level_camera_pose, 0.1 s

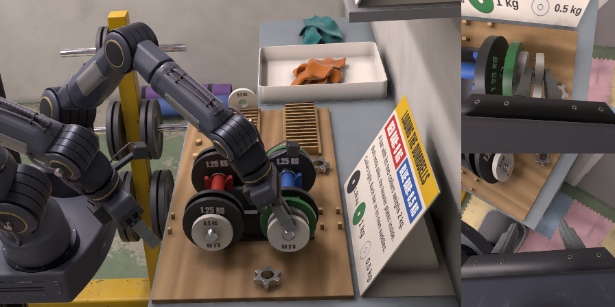R -217 782 1127, 37 90 23, 52 1 -85, 69. L 55 891 1286, 44 90 -3, -5 0 -100, 19. Base. Camera 1853, -4 49 87, 100 7 0
R446695532537590523552501415069 L514723571544590497495500400019 B500500500

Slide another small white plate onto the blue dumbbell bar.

L514722572544590498495500400019
